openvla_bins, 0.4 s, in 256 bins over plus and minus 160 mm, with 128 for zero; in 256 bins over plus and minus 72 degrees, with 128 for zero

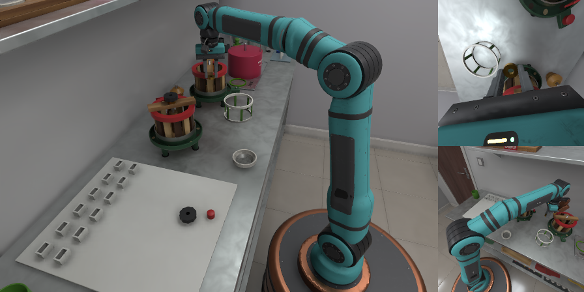R -33 -295 1124, 2 78 62, -100 5 -2, 29. Base. Camera 1499, -2 -78 -62

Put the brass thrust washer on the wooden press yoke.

122 68 176 128 129 129 0 128 128 128
